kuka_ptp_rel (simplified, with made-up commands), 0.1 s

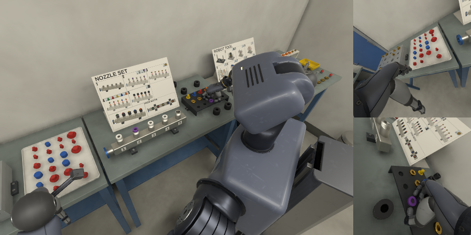R joints 89 110 -103 113 99 -41 -23, 371 -493 35, 0 0 -100, 94 33 0, 22, tips 16 21 106, 17 72 107, 6 43 74, -10 40 66, -22 39 59. L joints 23 65 4 121 63 -93 26, 470 389 168, 0 0 -100, -100 0 0, 96, tips 15 12 123, 21 -106 124, 4 -106 125, -13 -107 122, -28 -104 102. Torso joints 646. Base. Camera 56 359 761, 39 -60 -70, -83 -56 1

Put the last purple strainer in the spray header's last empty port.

R: PTP_REL {A1 -0.06, A2 0.05, A3 0.02, A4 0.09, A5 -0.23, A6 0.17, A7 0.40}
R: GRIP(15.5)
R: SET_thumb({thumb_x 0.5, thumb_y 2.5, thumb_z 0.0})
R: SET_index({index_x 0.5, index_y -2.5, index_z 0.0})
